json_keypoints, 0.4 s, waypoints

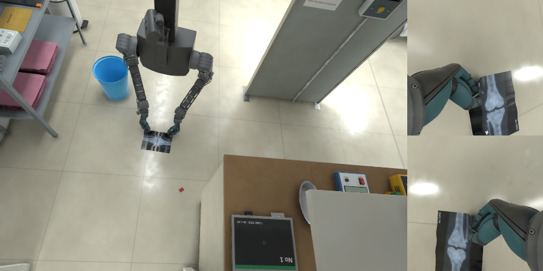R 269 -88 51, 59 66 -47, 0 -58 -81, 15, tips 15 32 124, 21 62 125, 4 62 126, -13 62 122. L 262 90 50, 59 -66 -47, 1 -58 81, 16, tips 15 -31 124, 21 -62 126, 3 -63 125, -13 -62 122. Base. Camera 1106 244 1910, -43 6 -90, -16 98 15
{"right": {"points": [198.8, -167.1, 107.2, 269.5, -78.0, 65.2, 269.3, -98.6, 36.3], "thumb": [15.0, 31.7, 124.2], "index": [20.9, 62.1, 125.4], "middle": [4.4, 62.2, 125.5], "ring": [-12.7, 62.5, 121.6]}, "left": {"points": [191.1, 168.5, 106.9, 261.8, 79.3, 64.8, 261.5, 100.4, 35.2], "thumb": [14.7, -31.1, 124.4], "index": [20.8, -62.3, 125.6], "middle": [3.4, -62.5, 125.2], "ring": [-12.7, -62.3, 121.6]}, "base": [0.0, 0.0, 0.000]}

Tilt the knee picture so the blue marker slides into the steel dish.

{"right": {"points": [194.7, -172.0, 111.7, 265.0, -82.3, 69.9, 264.8, -103.4, 40.1], "thumb": [15.2, 30.8, 123.8], "index": [21.4, 63.0, 125.7], "middle": [4.9, 62.5, 125.5], "ring": [-12.7, 62.6, 121.6]}, "left": {"points": [187.0, 173.8, 111.7, 257.6, 84.6, 69.3, 257.2, 105.7, 39.8], "thumb": [14.8, -30.6, 124.4], "index": [20.9, -62.4, 125.5], "middle": [4.4, -62.5, 125.2], "ring": [-12.6, -62.5, 121.9]}, "base": [0.6, 0.1, 0.000]}
